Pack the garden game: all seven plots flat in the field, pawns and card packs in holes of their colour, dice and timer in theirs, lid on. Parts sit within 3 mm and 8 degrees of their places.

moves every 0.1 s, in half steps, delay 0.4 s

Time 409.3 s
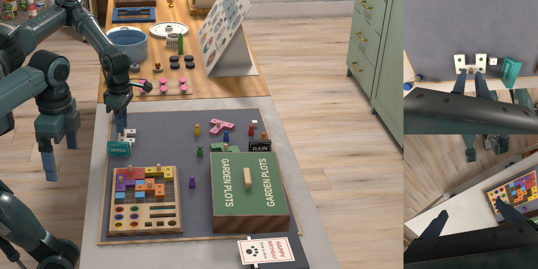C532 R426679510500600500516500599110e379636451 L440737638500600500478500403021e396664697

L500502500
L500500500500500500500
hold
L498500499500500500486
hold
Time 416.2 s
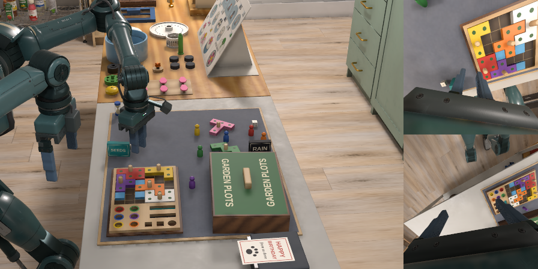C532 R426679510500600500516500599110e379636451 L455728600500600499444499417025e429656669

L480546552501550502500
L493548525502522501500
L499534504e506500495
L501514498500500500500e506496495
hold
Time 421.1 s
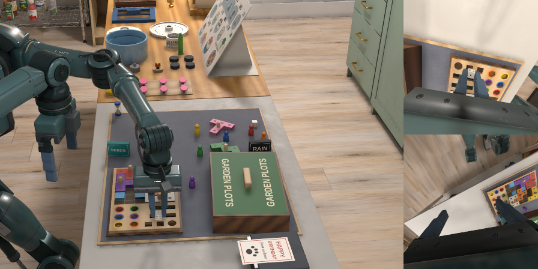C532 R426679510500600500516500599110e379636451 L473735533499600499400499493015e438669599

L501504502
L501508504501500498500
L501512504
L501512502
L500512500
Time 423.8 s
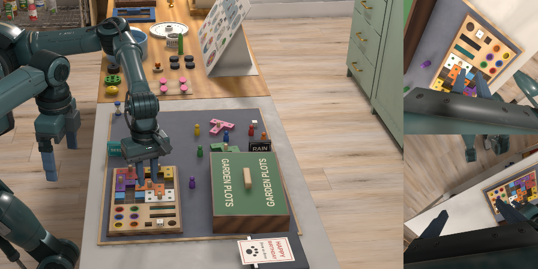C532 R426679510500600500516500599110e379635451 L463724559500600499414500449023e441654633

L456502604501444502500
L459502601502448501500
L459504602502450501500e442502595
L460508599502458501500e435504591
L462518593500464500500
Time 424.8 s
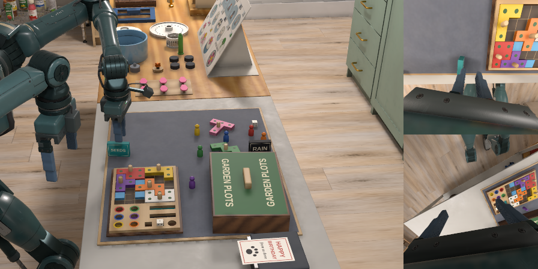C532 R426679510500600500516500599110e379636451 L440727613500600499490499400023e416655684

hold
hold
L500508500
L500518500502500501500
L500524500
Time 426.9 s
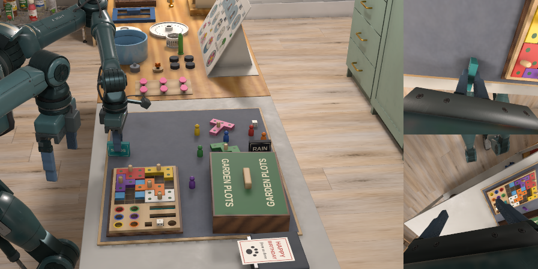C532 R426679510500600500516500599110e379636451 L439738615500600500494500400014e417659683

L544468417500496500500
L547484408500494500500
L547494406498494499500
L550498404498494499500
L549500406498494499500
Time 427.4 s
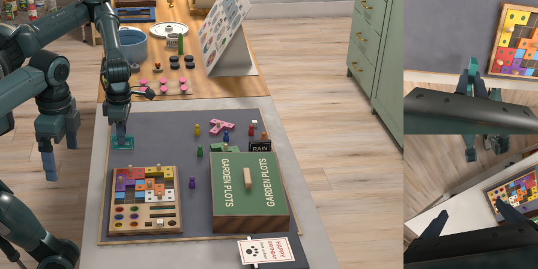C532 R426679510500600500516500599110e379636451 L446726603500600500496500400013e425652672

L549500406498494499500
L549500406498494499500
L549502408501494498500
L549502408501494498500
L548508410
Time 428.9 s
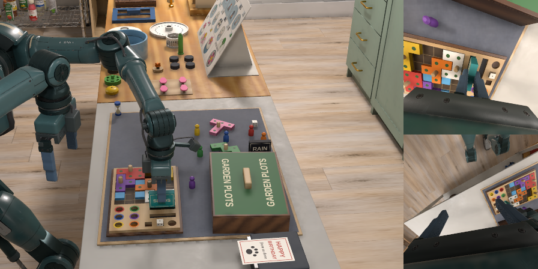C532 R426679510500600500516500599110e379636451 L474733549499600499507499400013e442662616

L501508502
L499510502
L500512500
L500514500e499500496
L500510500
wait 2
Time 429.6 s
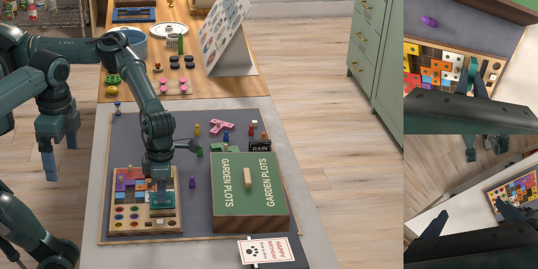C532 R426679510500600500516500599110e379636451 L474735549500600499507499400013e442663616

L500502500500500500510
L500502500500500500507
hold
hold
L500490500
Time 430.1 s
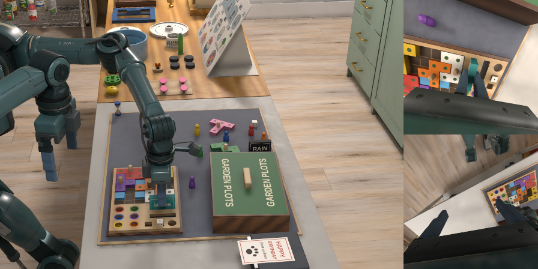C532 R426679510500600500516500599110e379636451 L474736549500600499507499400015e442663615

L500476500
L500458500
L500440500
L500436500
L500450500
L500470500
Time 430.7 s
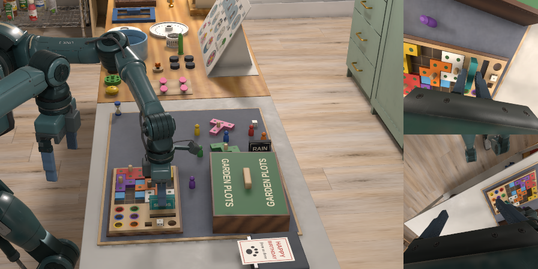C532 R426679510500600500516500599110e379636451 L474733549500600499507499400020e442660616

hold
hold
hold
hold
hold
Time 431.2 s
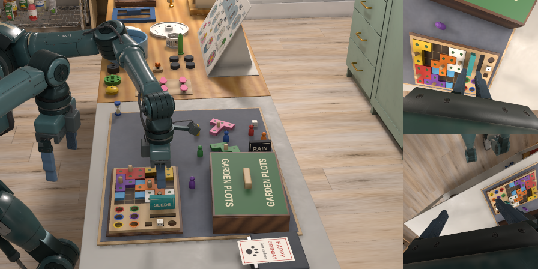C532 R426679510500600500516500599110e379636451 L474721549500600499507499400020e441655617

L499502498
hold
L501500498
hold
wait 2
B499501493
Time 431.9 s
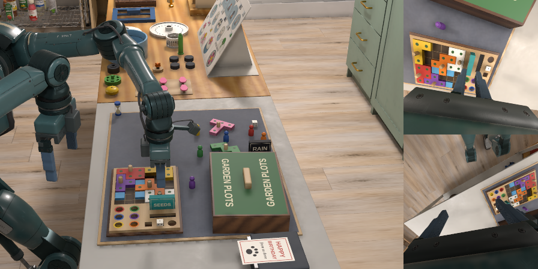C532 R426679510500600500516500599110e379636451 L474721549500600499507499400020e441655616

B498503479
B498505464
B497506452
B497507441
B496508432
B496509428
B496509426
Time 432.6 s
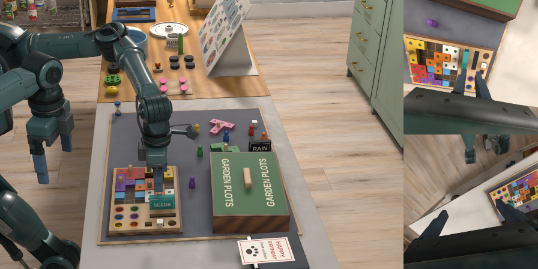C532 R421679505500600500523500597110e367636450 L471721541500600499499499400020e444655609

B496509428
B496508433
B496507441
B497505452
B498504464
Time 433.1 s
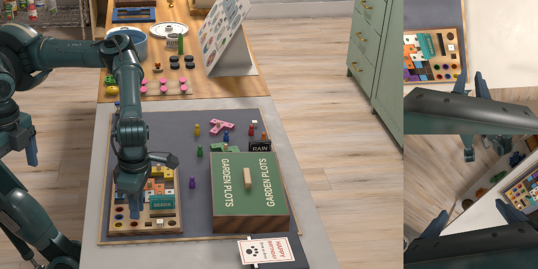C532 R400679492500600500548500588110e333636454 L458721514500600499474499404020e449655586

B499503479
hold
hold
hold
hold
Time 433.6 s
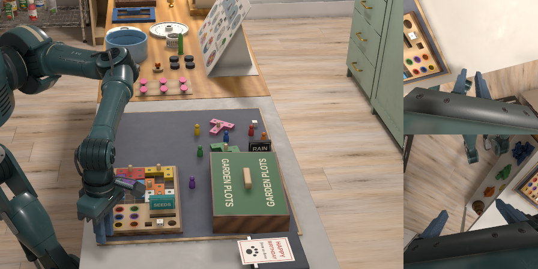C532 R383679487500600500562500578110e314636459 L445721498500600499457499410020e449655572

hold
L510500516
L521500535
L536500561
L549500580500502500500
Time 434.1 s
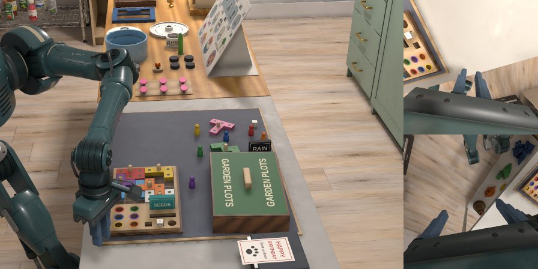C532 R383679487500600499563500577110e313636460 L444721497500600499456499410020e449655571

L556500590
L556500592
L556500592502502501500
L557500594
L557502594500502500500
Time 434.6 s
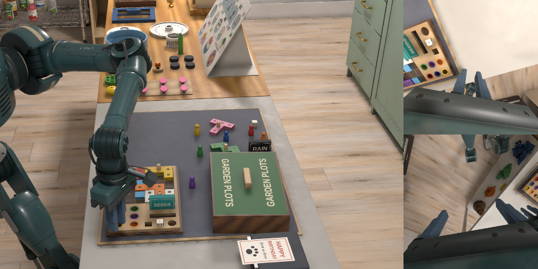C532 R383679487500600500563500577110e313636460 L454721514500600499455499411020e459653588

L555502594500504500500e512498593
L557500594
L558498593502502501500
L556500592502502501500
L557500594500502500500
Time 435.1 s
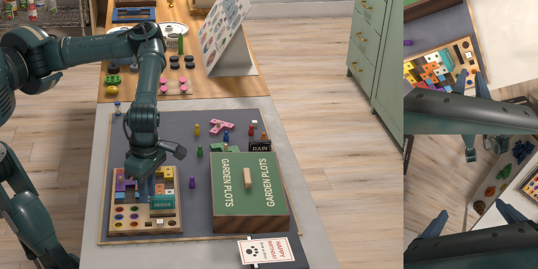C532 R383679487500600500563500577110e313636460 L468721537500600499454499411020e464653609

L556500592500504500500
L557502594
L557502594e483510564
L558500593502502499500e480508559
L559500595e479508554
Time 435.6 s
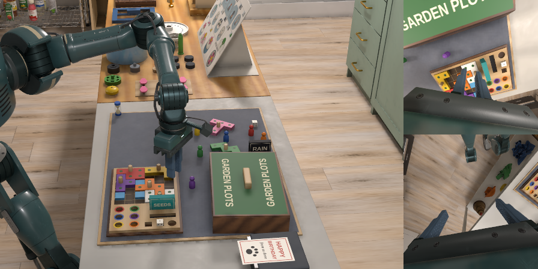C532 R383679487500600500563500577110e313636460 L483721562500600499451499413020e464655632

L555500594500502500500
L557502594500502500500
L558504593
L556510592500502500500
L554518591500502500500
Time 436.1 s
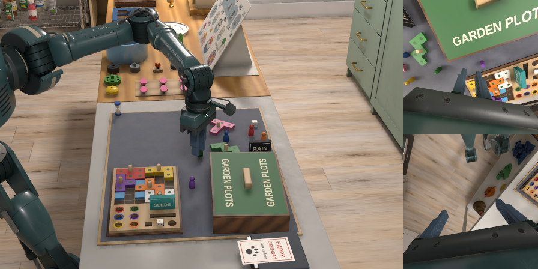C532 R383679487500600500563500577110e313636460 L500721590500600499449499414020e458659653

L547538579
L540554562502502499500
L523556536
L507542511
L500524500
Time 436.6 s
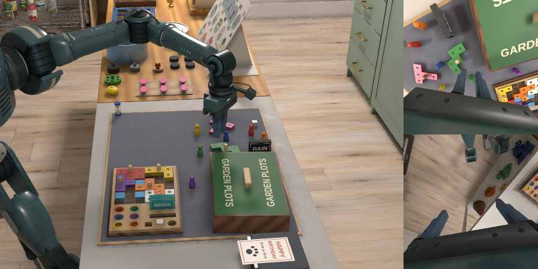C532 R383679487500600499563500577110e313636460 L514726614500600498448498415020e454663659

L500508500
hold
hold
hold
hold
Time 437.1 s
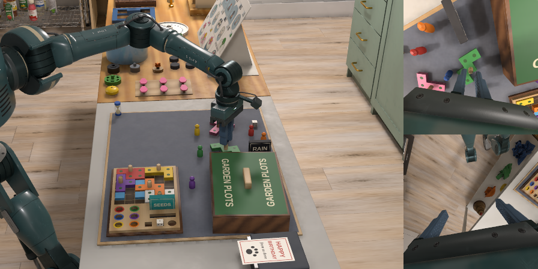C532 R383679487500600499563500577110e313636460 L518735619500600499447500415020e455665659

L498506499
L498514499498500499500
L498520499
L500522500
L500520500
L500514500
L501508498
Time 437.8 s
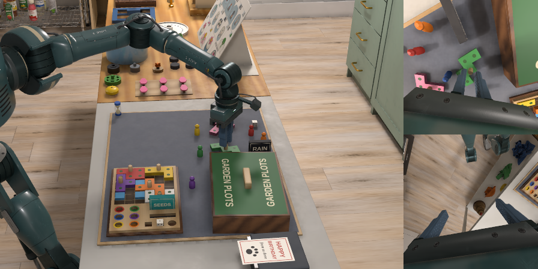C532 R383679487500600499563500577110e313636460 L517738619501600499447499415020e455666659

hold
L500500500
hold
hold
hold
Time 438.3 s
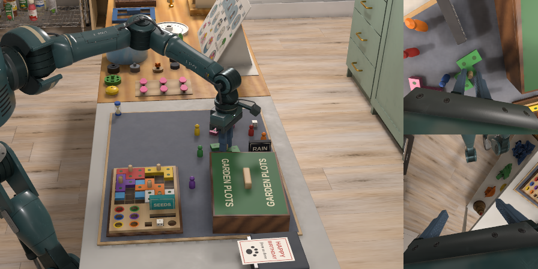C532 R383679487500600499563500577110e313636460 L517741619501600499447499415020e455667658

L500500500500500500487
hold
hold
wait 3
L500490500
L500472500
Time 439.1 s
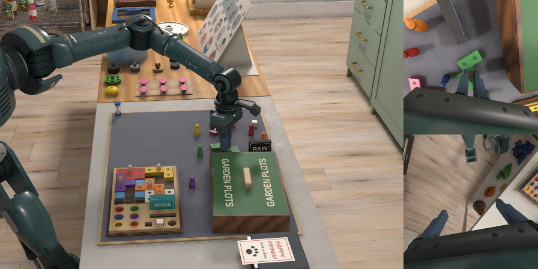C532 R383679487500600499563500577110e313636460 L517741619501600499447499415011e455667658

L490450491500502500500e493482508
L474430475500504500500
L452430458500506500500
L434452442499506502500
L424474433501506502500
L418490427501508502500
L418498427500510500500
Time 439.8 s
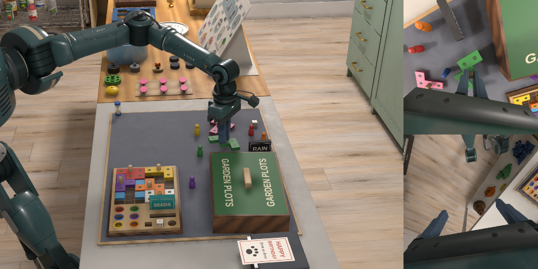C532 R383679487500600499563500577110e313635460 L515731616501600499446499416011e454664660

L416500427500508500500
L418502427499508502500e513486477
L418506427499508502500e518484468
L423518431498506501500e520490462
L429538437498506501500e521494458
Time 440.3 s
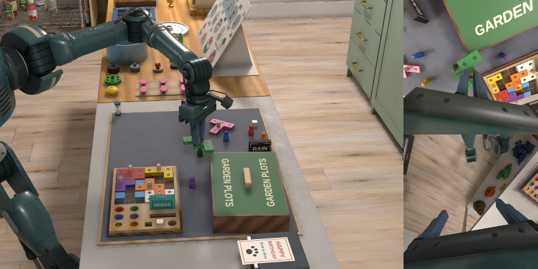C532 R383679487500600499563500577110e313636460 L494724599501600499440500420011e453663662

L449550455
L477548480500502500500
L495534496
hold
hold
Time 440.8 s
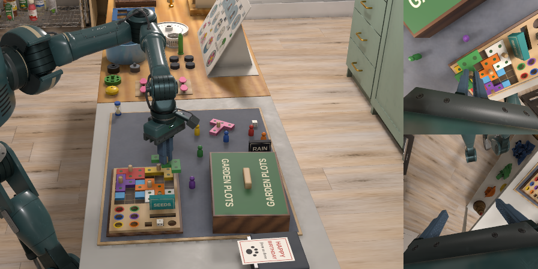C532 R383679487500600499563500577110e313636460 L473728580500600499435499424011e458660653

hold
hold
hold
hold
hold
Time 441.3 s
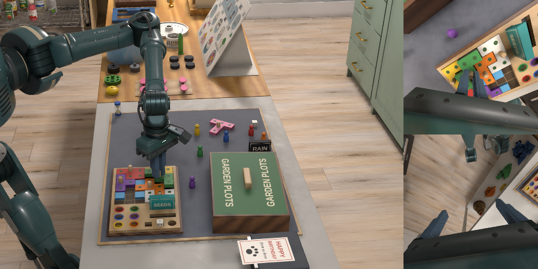C532 R383679487500600499563500577110e313636460 L470735577500600499434499425011e459661650

L502502499
L503506497
L501510498
L500512500
L500514500
L500512500
L500508500
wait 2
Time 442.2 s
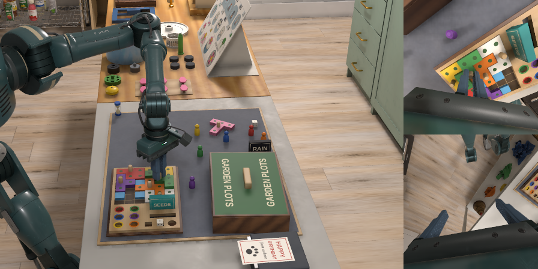C532 R383679487500600499563500577110e313636460 L471737577500600499434499425011e460662649

hold
L500500500500500500510
hold
hold
hold
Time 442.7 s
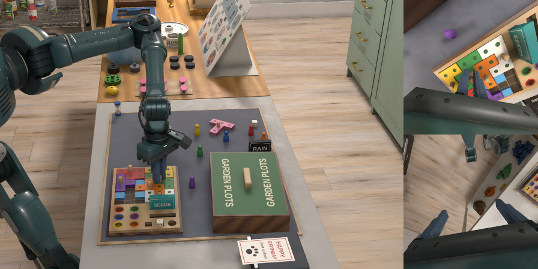C532 R383679487500600499563500577110e313636460 L471739577500600499434499425011e460662649

L500490500
L502474501
L510460516500498500500
L523454542
L537460565500496500500
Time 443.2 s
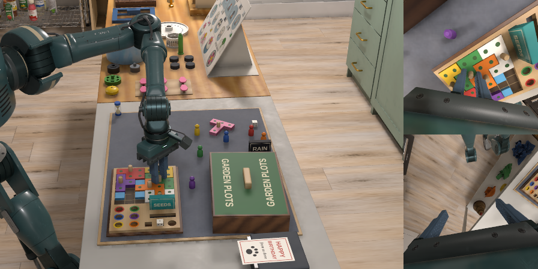C532 R383679487500600499563500577110e313636460 L471738577500600499434499425021e460662649

L547474581500494500500
L551488588502492501500
L552496591502492501500
L553500589500492500500
L552500591500492500500
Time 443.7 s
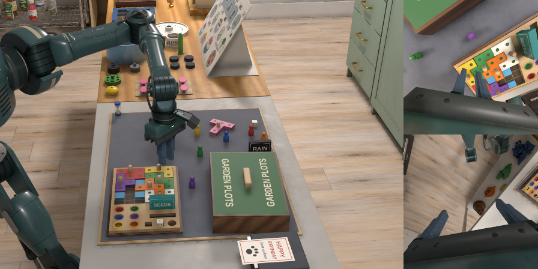C532 R383679487500600500563500577110e313636460 L478728590500600499437499422021e453663661

L552500591501492498500
L551500588502492499500
L551500588502492501500
L553500589500492500500
L552502591500492500500
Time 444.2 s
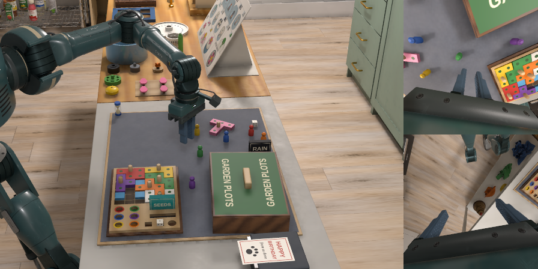C532 R383679487500600500563500577110e313636460 L491728612500600499442499418021e446667671

L551504588501492498500
L550510584501494498500
L547518581502496501500
L535526558502496501500
L517534528
